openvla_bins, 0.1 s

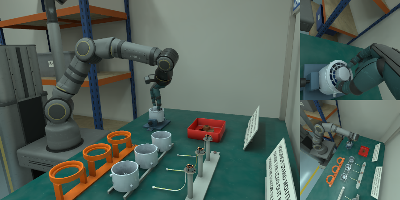R 27 23 857, 6 97 24, -32 -20 93, 21, tips 13 16 104, 13 63 105, 5 37 62. Base. Camera 313, -6 -97 -24

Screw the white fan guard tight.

128 128 128 127 126 127 44 128 129 128 128 127 128 128 128 128 128 128 128
